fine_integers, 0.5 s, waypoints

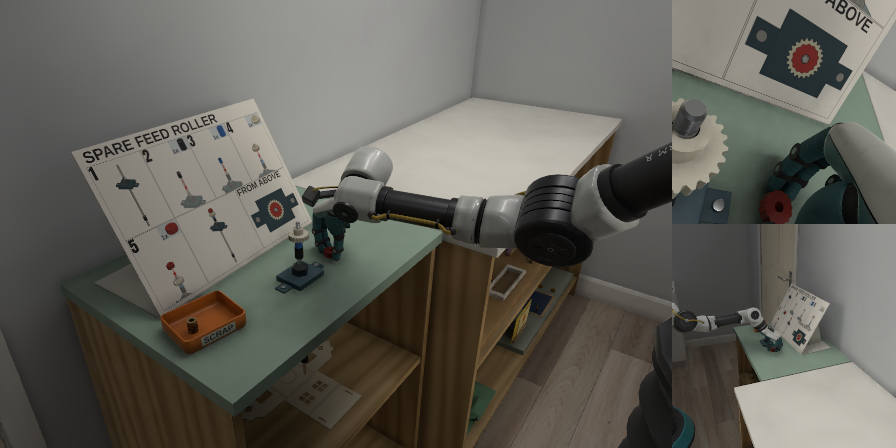R 540 -573 16, 0 0 -100, 66 -75 0, 23, tips 15 24 125, 24 63 126, 7 63 126, -10 40 66, -21 39 60. Base. Camera 376 288 524, 15 -88 -46, -99 -17 -1
54009,-57250,1571,-29372,-11109,-1,2334,1491,2450,12486,2408,6274,12627,660,6295,12580,-1000,4005,6640,-2108,3886,5967,0,0,0

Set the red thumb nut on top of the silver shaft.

54013,-57246,1524,-29367,-11107,4,530,1621,4001,12060,2258,5295,12307,568,5843,12319,-998,4006,6202,-2010,3914,5582,-6,7,-1
